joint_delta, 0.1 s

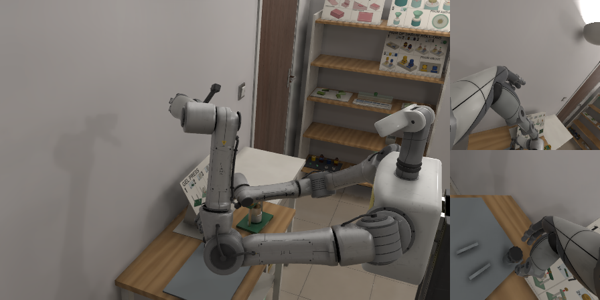R joints 40 33 -44 85 38 -58 21, 739 -181 118, 0 0 -100, 91 42 0, 57, tips 13 14 134, 26 87 136, 7 87 135, -11 43 71. L joints 71 35 3 105 74 -87 73, 651 110 767, -4 -89 -45, -98 13 -16, 104, tips 9 10 133, 25 -112 135, 7 -113 135, -11 -113 131. Torso joints 856. Base. Camera 101 1242 1252, 34 -83 -44, -92 -39 3

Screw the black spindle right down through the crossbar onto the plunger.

R501491496480497512495501t500500500i500499500m500500500r500500499 L500500500499500500500500 B500500500
